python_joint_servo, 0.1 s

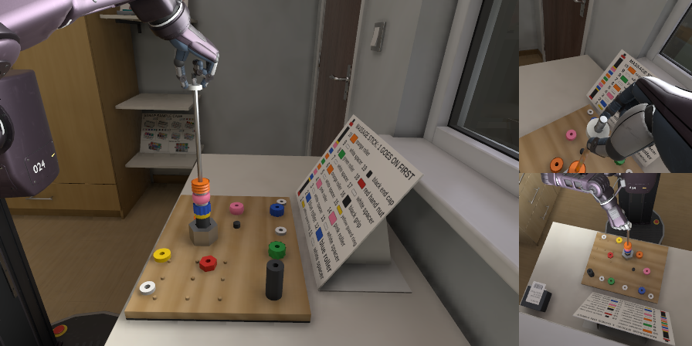R joints 129 46 -94 111 109 -63 57, 435 -38 385, -13 36 -92, 94 34 0, 14, tips 13 20 105, 13 57 106, 6 37 56, -8 35 50, -18 34 45. Torso joints 535. Base. Camera 450 -653 472, 17 90 -41, 98 -17 2
arm.servo_j([2.251, 0.811, -1.638, 1.933, 1.901, -1.102, 0.999])
arm.gripper.move(0.014)
arm.move_thumb(0.013, 0.020, 0.105)
arm.move_index(0.013, 0.057, 0.106)
arm.move_middle(0.006, 0.037, 0.056)
arm.move_ring(-0.008, 0.035, 0.050)
arm.move_little(-0.018, 0.034, 0.045)
torso.move(0.535)
base.move(0.000, 0.000, 0.000)

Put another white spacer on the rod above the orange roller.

arm.servo_j([2.180, 0.855, -1.703, 2.062, 1.769, -0.995, 1.074])
arm.gripper.move(0.000)
arm.move_thumb(0.014, 0.025, 0.104)
arm.move_index(0.013, 0.052, 0.104)
arm.move_middle(0.005, 0.037, 0.056)
arm.move_ring(-0.009, 0.035, 0.050)
